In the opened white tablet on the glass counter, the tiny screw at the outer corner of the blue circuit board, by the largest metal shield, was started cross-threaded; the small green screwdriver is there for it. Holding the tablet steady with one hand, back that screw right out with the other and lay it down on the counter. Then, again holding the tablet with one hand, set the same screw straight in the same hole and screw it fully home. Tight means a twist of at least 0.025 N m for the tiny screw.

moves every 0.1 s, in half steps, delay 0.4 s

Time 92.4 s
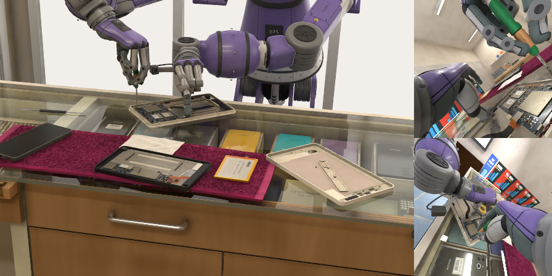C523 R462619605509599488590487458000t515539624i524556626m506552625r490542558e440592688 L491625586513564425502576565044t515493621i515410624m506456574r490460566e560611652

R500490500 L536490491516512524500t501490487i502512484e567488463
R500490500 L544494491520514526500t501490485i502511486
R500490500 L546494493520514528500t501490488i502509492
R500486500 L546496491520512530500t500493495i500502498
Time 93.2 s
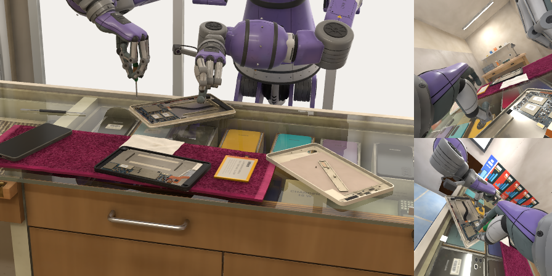C523 R462614605509599488590487458000t515538624i524556626m506552625r490542558e440590688 L500622585491575435494565576028t516483608i517424608m506456574r490460566e579607643

R568490473500528500500 L546502489520514530500t499500500i500501499m500501500r500500501
R578494467500532500500 L546504491520512530500t500498499i500503499m500500499r500500499
R580496467498534500500t501506498i498494498m500501500r500500501 L546502489518512528500t501500500i500500501m499500500r500499500
R582498467498534500500t501507498m501500500 L546504491518514528500t501497500i500502500m500500499r500500499
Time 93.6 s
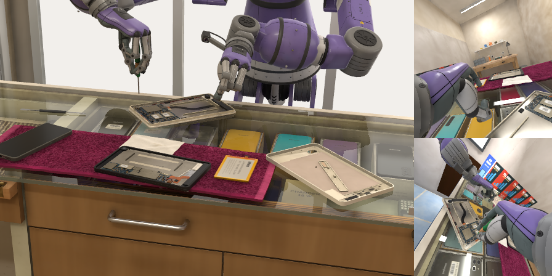C523 R464612604508599488588487454000t515538624i524556626m506552625r490542558e440589687 L509622584469579448490552585023t517480606i517428608m506456574r490460566e595610642

R582500467498532498500t501508498i498493498m500499500r499500500e520494474 L546506491520514528500t501499501i500498501m500500501r500500501
R582500467500532498500i498493497r500500499 L546504491520514528500t500499500
R580500467500534500500r500500498 L544506489518514530500e562492519
R582502467500534500500r500501498 L546506489518514530500
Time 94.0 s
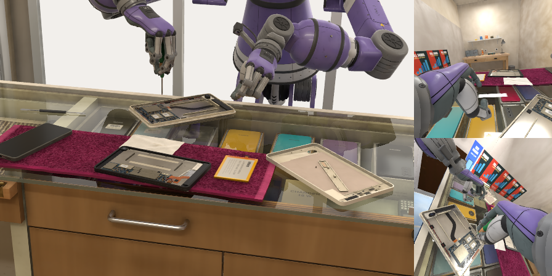C523 R479610598505599486576488436000t515539624i524556626m506552625r490542558e442590685 L518622583448577463489537592020t516478606i517430607m506456573r490460565e611612644

R582504467498534500500t501509497i499494498 L546508491520514528500
R580506469498532500500 L544508491520512528500
R580504469498532500500 L542506491518512528500
R580504467500534498500t501508497i498492497m500499499 L540506491516512526500
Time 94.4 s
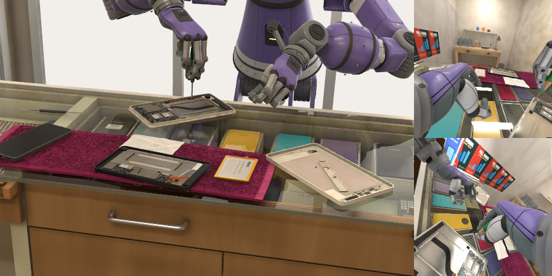C523 R496610591501599486559488420000t515539624i524556625m506552625r490542557e447589678 L526623581430569479492522597020t517477606i517429608m506456574r490460566e624612648

R582508467500534500500 L534504492514510522500
R570508469500530500500 L520504496510506514500
R554510477498524500500e558490471 L508502498
R534508486498516500500t501507498i499494498m501500500
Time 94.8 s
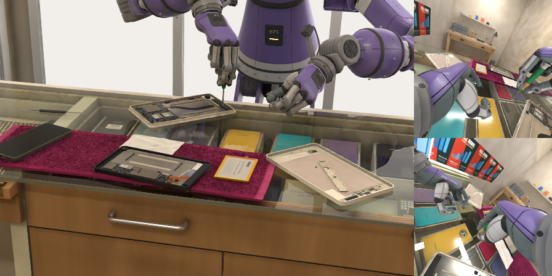C523 R512611584498599485538487408000t515539624i524556626m506552625r490543556e458588669 L535624580416555495498507600020t517477606i517428608m506456574r490460566e634610652

R514504496t501506498
Rr500499501
Rr500499502
Ri498494498 Li500501500
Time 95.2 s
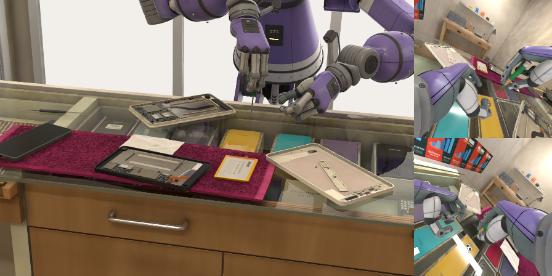C523 R527613578495599486517487402000t515539624i524556625m506552625r490543556e473586661 L539624579411545503503500600020t517477606i517428608m506456574r490460566e638607653

R500502498502500498500 L494500500t500495500i500505500
R498502498506500496500 L486500498
R498502498508498494500 L476502494i500505500
R498500498508498494500 L468502490
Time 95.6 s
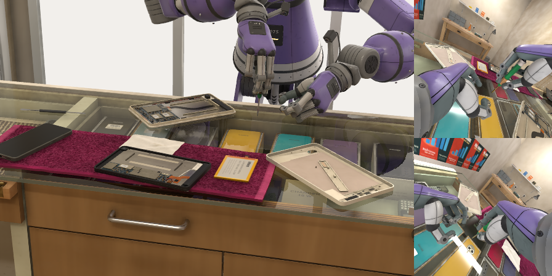C523 R529613578495599486515487402000t515539624i525556625m507552625r490543557e475586660 L539624579411545503503500600020t517477606i517428608m506456574r490460566e638607653

R498500498508500494500 L464502491
R498500496508500494500 L464502491t500501500i500502499m500500499r500500499
R498500498506500496500 L468502490i500501500m500500501r500501500
L474502494t500502500m500500501r500501500
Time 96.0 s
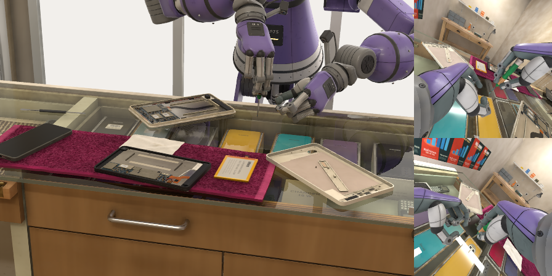C523 R529614577497599489515490402001t515539624i524556626m507552625r490542558e475586660 L537624579411545503503500600013t517473606i517433608m506456574r490460566e636607652

L484502496t500498499i500503499m500500499r500500499
Lt500499500i500501500m500500499r500499500
Li500499500m499500500
Lm500500501r500500501
